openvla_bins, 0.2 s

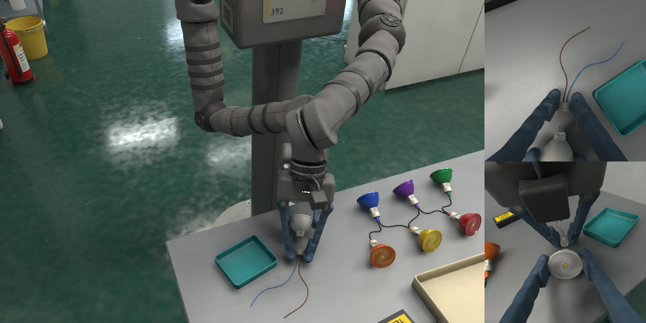R 121 118 844, -11 91 -39, -99 -7 10, 44. L 111 177 795, -4 94 34, -99 -7 10, 16. Camera 673, -1 -76 -65

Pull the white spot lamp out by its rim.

123 121 129 129 127 128 72 128 128 128 128 128 128 73
